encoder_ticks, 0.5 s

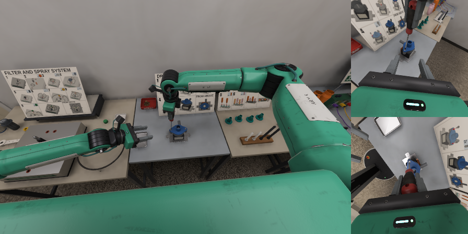R joints 83 22 -95 101 -98 83 7, 538 -23 1101, 1 1 -100, 95 -31 0, 33. L joints 53 62 -89 127 -140 17 20, 461 103 1071, 38 -78 -50, -89 -45 2, 55. Torso joints 838. Base. Head -5 53. Camera 130 -6 1621, 60 -6 -80, -9 -100 0
2997,2302,969,3198,934,2997,2133,33,2653,2750,1036,3495,450,2240,2274,55,838,0,0,2048,1987,2648

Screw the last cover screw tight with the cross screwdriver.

3021,2293,941,3183,956,2975,1413,0,2653,2749,1037,3494,450,2241,2274,55,838,0,0,2048,1985,2646
